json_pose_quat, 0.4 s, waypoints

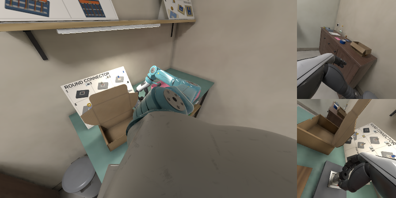R 181 -678 85, 0 0 -100, 96 27 0, 29, tips 14 25 124, 24 69 125, 7 69 125. L 415 194 146, 38 -77 -52, -86 -50 11, 96, tips 15 12 123, 21 -106 124, 4 -106 125. Base. Head -86 39. Camera 86 -85 563, 6 -77 -63, -100 -8 0
{"right": {"position": [0.181, -0.678, 0.085], "rotation": [0.002, 0.605, 0.796, 0.000], "gripper": 0.029, "thumb": [0.014, 0.025, 0.124], "index": [0.024, 0.069, 0.125], "middle": [0.007, 0.069, 0.125]}, "left": {"position": [0.415, 0.194, 0.146], "rotation": [0.285, 0.769, -0.413, 0.397], "gripper": 0.096, "thumb": [0.015, 0.012, 0.123], "index": [0.021, -0.106, 0.124], "middle": [0.004, -0.106, 0.125]}, "base": [0.000, 0.000, 0.000], "head": [-1.493, 0.687]}

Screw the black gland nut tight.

{"right": {"position": [0.184, -0.678, 0.085], "rotation": [0.000, 0.236, 0.972, -0.001], "gripper": 0.031, "thumb": [0.015, 0.024, 0.124], "middle": [0.007, 0.070, 0.125]}, "left": {"position": [0.415, 0.194, 0.145]}}
